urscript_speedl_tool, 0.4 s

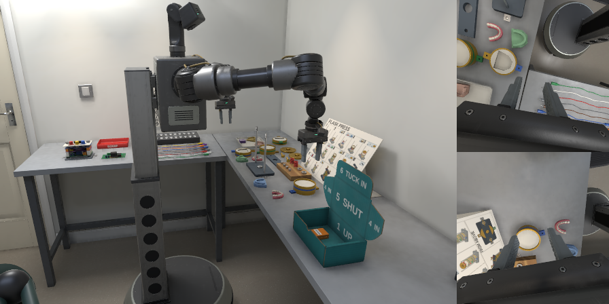R 336 430 1206, 0 100 1, -95 0 -30, 54. L -13 412 1783, 5 99 -17, -97 0 -25, 40. Base. Camera 624, 0 32 95, 100 0 0

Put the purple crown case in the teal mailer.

speedl(in_tool([0.000, 0.000, 0.000, 0.00, 0.00, 0.00]), a=5) # right
rq_move(130) # right
speedl(in_tool([0.000, 0.000, 0.000, 0.00, 0.00, 0.00]), a=5) # left
rq_move(162) # left
set_base([0.005, 0.000, 0.033])
